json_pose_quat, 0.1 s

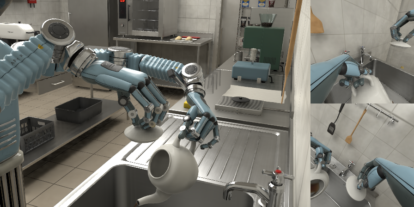R 562 -12 1210, 9 11 -99, 98 16 11, 12, tips 16 73 126, 25 101 127, 7 101 126, -11 96 122, -28 98 106. L 607 187 1086, -42 -50 -76, -81 58 6, 0, tips 47 -91 118, 18 -61 103, 5 -58 94, -10 -57 60, -27 -109 107. Camera 831 -616 1456, -35 88 -30, 93 38 2
{"right": {"position": [0.562, -0.012, 1.210], "rotation": [0.001, -0.644, -0.761, -0.072], "gripper": 0.012, "thumb": [0.016, 0.073, 0.126], "index": [0.025, 0.101, 0.127], "middle": [0.007, 0.101, 0.126], "ring": [-0.011, 0.096, 0.122], "little": [-0.028, 0.098, 0.106]}, "left": {"position": [0.607, 0.187, 1.086], "rotation": [0.322, 0.439, -0.828, 0.134], "gripper": 0.000, "thumb": [0.047, -0.091, 0.118], "index": [0.018, -0.061, 0.103], "middle": [0.005, -0.058, 0.094], "ring": [-0.010, -0.057, 0.060], "little": [-0.027, -0.109, 0.107]}}

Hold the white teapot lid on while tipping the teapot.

{"right": {"position": [0.562, -0.012, 1.211], "gripper": 0.000, "thumb": [0.017, 0.080, 0.123], "index": [0.024, 0.096, 0.126], "middle": [0.007, 0.097, 0.125], "ring": [-0.011, 0.096, 0.123], "little": [-0.028, 0.099, 0.106]}, "left": {"position": [0.607, 0.187, 1.088], "rotation": [0.325, 0.439, -0.827, 0.134], "thumb": [0.044, -0.090, 0.120], "index": [0.017, -0.058, 0.096], "middle": [0.005, -0.059, 0.090], "ring": [-0.009, -0.055, 0.063]}}
